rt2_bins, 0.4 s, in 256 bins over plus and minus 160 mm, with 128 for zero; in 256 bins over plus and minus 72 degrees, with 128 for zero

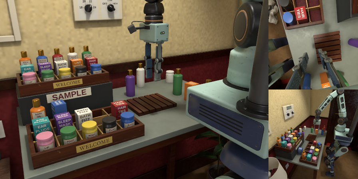R 369 89 967, 1 0 -100, 100 8 1, 38. Base. Camera -311 536 1192, 83 -45 -33, -48 -88 -2

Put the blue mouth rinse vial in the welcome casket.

0 103 39 128 128 128 132 185 128 128 128
